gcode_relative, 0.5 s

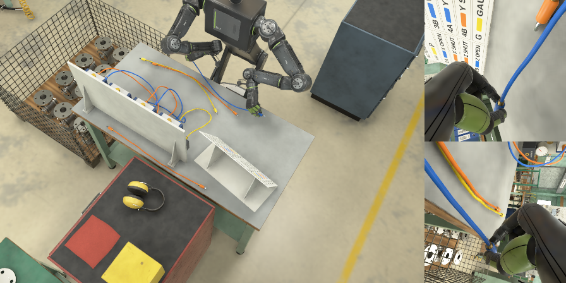R 171 -202 864, -28 -69 -67, 93 -38 0, 3, tips 15 34 124, 16 59 126, 7 45 63, -10 43 56, -22 42 51. L 292 358 864, -1 74 -67, -100 -2 0, 3, tips 15 -35 124, 16 -60 125, 7 -45 63, -10 -43 56, -22 -42 51. Base. Camera 1390 687 2550, -42 -23 -88, -54 84 3

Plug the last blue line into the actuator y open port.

T1 G91 G1 X-0.6 Y-1.1 Z0.1 A0.0 B0.0 C0.0 S0.3
T2 G91 G1 X0.2 Y-0.6 Z0.2 A0.0 B0.0 C0.0 S0.0
M100 (base) -0.4 -71.3 0.0
